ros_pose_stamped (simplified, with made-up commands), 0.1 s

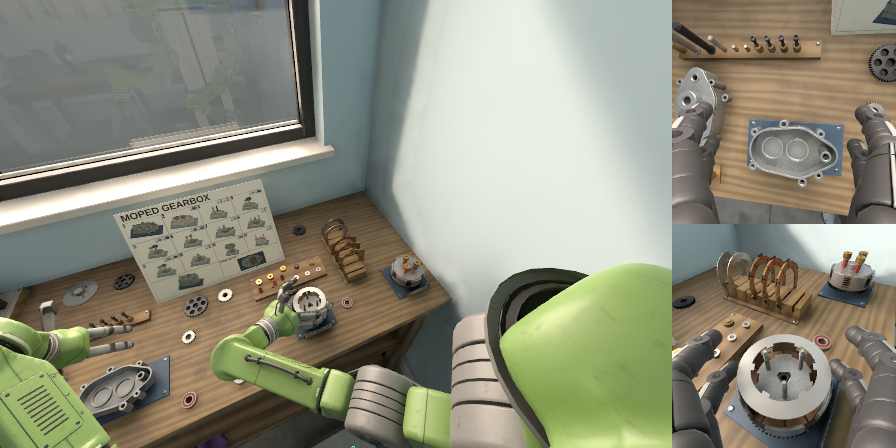R 465 -109 99, 45 -79 -41, -87 -50 1, 114, tips 18 -65 147, 18 65 147, -18 53 149, -18 -54 149. L 512 394 165, 40 14 -91, 3 -99 -15, 126, tips 18 74 147, 18 -74 147, -18 -74 147, -18 74 147. Base. Camera 106 -31 772, 64 -28 -72, -41 -91 0
right_pose: {position: {x: 0.4646, y: -0.1094, z: 0.0992}, orientation: {x: 0.728, y: -0.418, z: 0.470, w: 0.275}}
right_gripper: {position: 0.1142}
right_thumb: {thumb_x: 0.0184, thumb_y: -0.0651, thumb_z: 0.1466}
right_index: {index_x: 0.0184, index_y: 0.0652, index_z: 0.1465}
right_middle: {middle_x: -0.0184, middle_y: 0.0534, middle_z: 0.1486}
right_ring: {ring_x: -0.0184, ring_y: -0.0541, ring_z: 0.1487}
left_pose: {position: {x: 0.5120, y: 0.3937, z: 0.1649}, orientation: {x: -0.976, y: 0.002, z: -0.203, w: 0.075}}
left_gripper: {position: 0.1261}
left_thumb: {thumb_x: 0.0184, thumb_y: 0.0740, thumb_z: 0.1466}
left_index: {index_x: 0.0184, index_y: -0.0741, index_z: 0.1465}
left_middle: {middle_x: -0.0184, middle_y: -0.0741, middle_z: 0.1465}
left_ring: {ring_x: -0.0184, ring_y: 0.0741, ring_z: 0.1465}
base: {forward: 0.0000, left: 0.0000, turn_left: 0.000}

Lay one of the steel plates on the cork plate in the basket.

right_pose: {position: {x: 0.4646, y: -0.1093, z: 0.0975}, orientation: {x: 0.729, y: -0.419, z: 0.468, w: 0.273}}
right_thumb: {thumb_x: 0.0184, thumb_y: -0.0647, thumb_z: 0.1466}
right_middle: {middle_x: -0.0184, middle_y: 0.0479, middle_z: 0.1496}
right_ring: {ring_x: -0.0184, ring_y: -0.0493, ring_z: 0.1492}
left_pose: {position: {x: 0.5120, y: 0.3937, z: 0.1648}, orientation: {x: -0.976, y: 0.002, z: -0.203, w: 0.074}}
base: {forward: 0.0000, left: -0.0002, turn_left: 0.000}
